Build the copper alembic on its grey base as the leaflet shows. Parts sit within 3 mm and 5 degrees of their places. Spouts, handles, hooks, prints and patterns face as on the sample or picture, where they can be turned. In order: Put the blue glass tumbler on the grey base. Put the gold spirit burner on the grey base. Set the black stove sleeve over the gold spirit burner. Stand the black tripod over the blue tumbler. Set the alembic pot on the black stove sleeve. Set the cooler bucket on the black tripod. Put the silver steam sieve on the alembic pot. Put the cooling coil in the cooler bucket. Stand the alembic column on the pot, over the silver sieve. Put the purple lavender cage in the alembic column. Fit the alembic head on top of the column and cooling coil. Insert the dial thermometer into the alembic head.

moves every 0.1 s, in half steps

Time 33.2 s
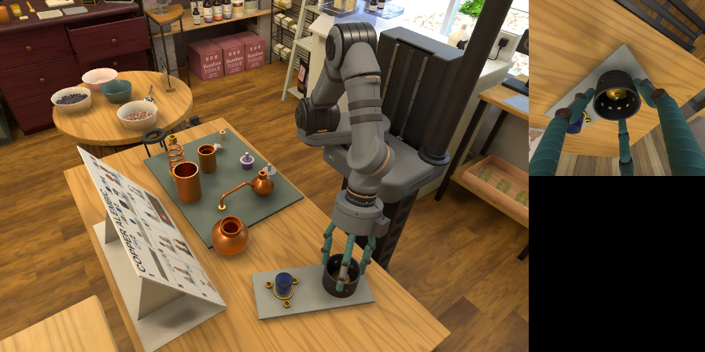C542 R549685373491596473597514519087e547576437

R501500502500500500500
hold
R500500500
hold
R501490502
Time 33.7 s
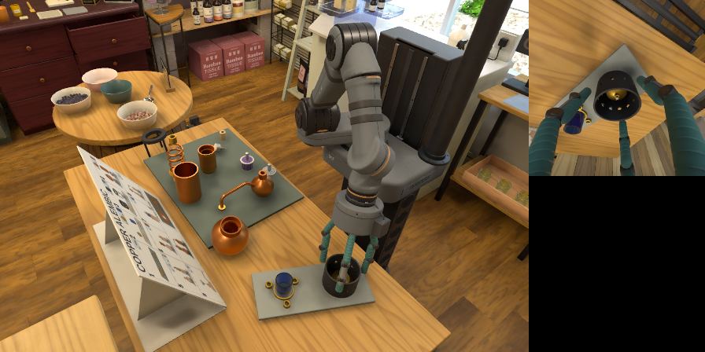C542 R549686373491596473597514519100e547576437

R502472508
R502454516
R501438520
R488434534502506499500
R464438553501512498500
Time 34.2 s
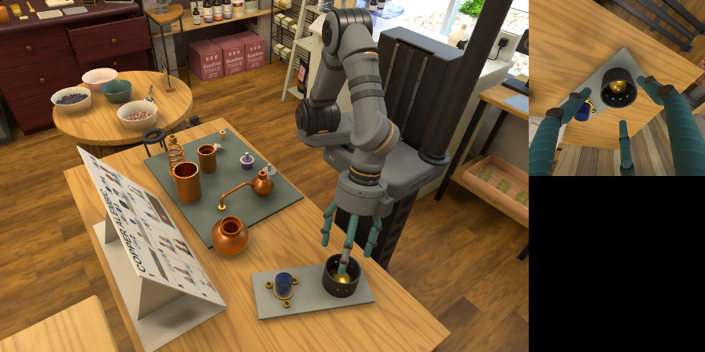C542 R549672378491596473597514517100e545571447

R441448567503516497500
R427460577503520497500
R421472577503522497500
R419480577504522499500
R417484578504522499500
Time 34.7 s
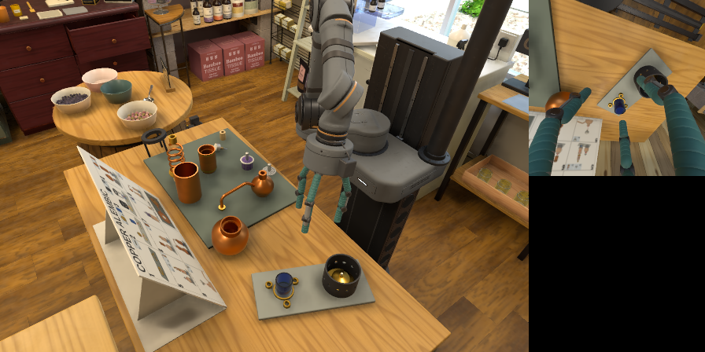C542 R530662398489596476599511500100e540568470

R417486578504524499500
R416488576504524499500
R416490576504522499500
R416488576504522499500
R416488576502524499500
